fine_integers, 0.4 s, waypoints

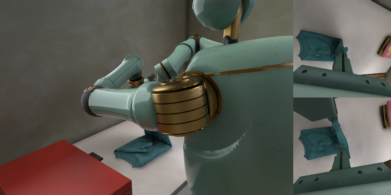R 394 -93 946, 28 -26 -93, 0 -96 26, 3. L 506 -91 944, 0 -26 -97, 0 -97 26, 4. Base. Camera -160 602 1312, 64 -70 -32, -74 -67 -3
39383,-9305,94566,28462,484,4073,345,50566,-9110,94395,28776,-5,52,372,0,0,0

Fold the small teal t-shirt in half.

39436,-5806,93788,28080,538,4062,0,50600,-5487,93550,28351,3,6,0,0,16,-2
